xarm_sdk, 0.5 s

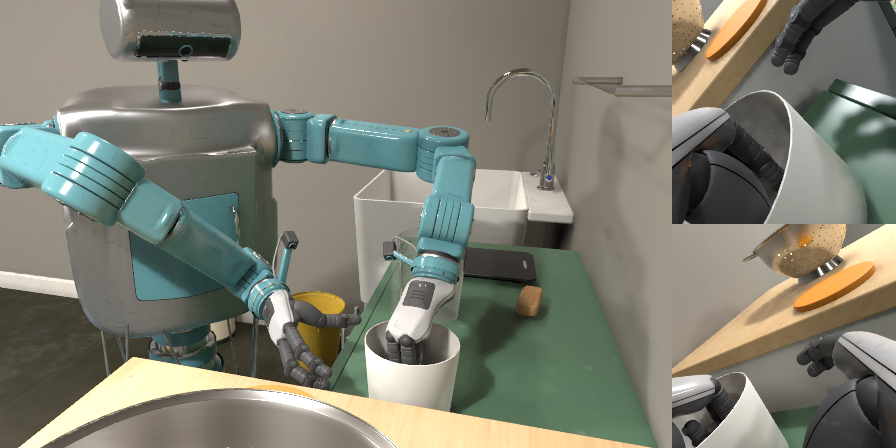R 549 114 870, 67 69 -29, 72 -70 0, 96, tips 15 -31 112, 21 124 112, 4 124 114. L 605 174 830, 5 -1 -100, -56 83 -4, 5, tips 15 -31 125, 16 -57 126, 7 -45 63. Camera 1095 -193 1231, -84 45 -29, 47 88 -1
right.set_servo_cartesian([548.7, 114.1, 869.6, 179.5, -73.0, 46.3])
right.set_gripper_position(850)
right.move_thumb(15.0, -31.2, 111.8)
right.move_index(21.1, 124.0, 112.1)
right.move_middle(4.0, 124.0, 113.5)
left.set_servo_cartesian([605.3, 174.4, 830.0, -177.9, 2.2, -145.7])
left.set_gripper_position(43)
left.move_thumb(14.5, -31.3, 124.8)
left.move_index(16.1, -57.4, 125.6)
left.move_middle(6.6, -45.0, 62.8)

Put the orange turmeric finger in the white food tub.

right.set_servo_cartesian([548.8, 113.9, 869.4, 179.5, -73.0, 46.3])
right.move_thumb(14.9, -31.1, 111.9)
right.move_index(21.2, 124.5, 111.5)
right.move_middle(4.1, 124.9, 113.2)
left.set_servo_cartesian([605.9, 174.6, 827.2, -177.8, 2.2, -145.7])
left.set_gripper_position(77)
left.move_thumb(14.3, -28.1, 124.7)
left.move_index(15.7, -60.4, 125.8)
left.move_middle(6.5, -44.9, 63.4)
